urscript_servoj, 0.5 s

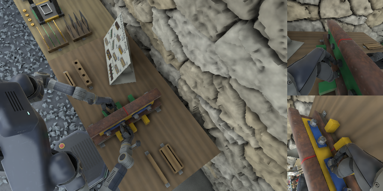R joints 94 49 -113 108 89 -43 76, 410 -108 84, 7 99 -9, 62 -11 -77, 18, tips 12 30 124, 16 65 125, 3 61 124, -9 40 61, -20 40 55. L joints 72 40 -114 122 22 -47 76, 396 2 89, 1 -71 -71, -100 -1 0, 9, tips 15 -30 124, 15 -64 125, 6 -43 74, -10 -40 66, -21 -39 60. Torso joints 559. Base. Camera 276 -395 1286, 27 30 -91, 83 -55 7
servoj([1.6356, 0.8584, -1.9708, 1.8921, 1.5490, -0.7445, 1.3261]) # right
rq_move(207) # right
set_thumb([0.012, 0.030, 0.124]) # right
set_index([0.016, 0.065, 0.125]) # right
set_middle([0.003, 0.061, 0.124]) # right
set_ring([-0.009, 0.040, 0.061]) # right
set_little([-0.020, 0.040, 0.055]) # right
servoj([1.2583, 0.6947, -1.9818, 2.1229, 0.3851, -0.8131, 1.3278]) # left
rq_move(230) # left
set_thumb([0.015, -0.030, 0.124]) # left
set_index([0.015, -0.064, 0.125]) # left
set_middle([0.006, -0.043, 0.074]) # left
set_ring([-0.010, -0.040, 0.066]) # left
set_little([-0.021, -0.039, 0.060]) # left
set_torso([0.559])
set_base([0.000, 0.000, 0.0000])

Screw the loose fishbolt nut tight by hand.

servoj([1.2944, 1.0400, -1.7594, 1.7528, 1.7396, -1.0967, 1.8658]) # right
rq_move(253) # right
set_thumb([0.020, 0.071, 0.103]) # right
set_index([0.020, 0.039, 0.115]) # right
set_middle([0.005, 0.046, 0.116]) # right
set_ring([-0.010, 0.041, 0.057]) # right
set_little([-0.020, 0.040, 0.052]) # right
servoj([1.2588, 0.6916, -1.9885, 2.1221, 0.3806, -0.8088, 1.3276]) # left
rq_move(228) # left
set_thumb([0.015, -0.030, 0.125]) # left
set_index([0.014, -0.066, 0.126]) # left
set_middle([0.006, -0.043, 0.075]) # left
set_little([-0.021, -0.038, 0.059]) # left
set_torso([0.560])
set_base([0.000, 0.000, 0.0001])
